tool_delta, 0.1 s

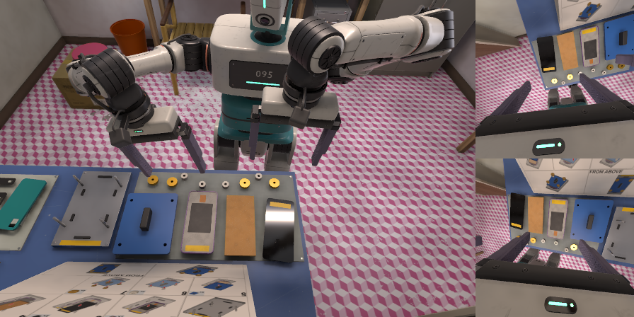R -135 504 345, 24 97 -4, -97 24 7, 128. L 117 452 349, 0 100 0, -99 0 10, 128. Base. Camera 743, 2 80 60, 100 -3 0

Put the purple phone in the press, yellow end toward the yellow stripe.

R504501510489499497500 L500500500
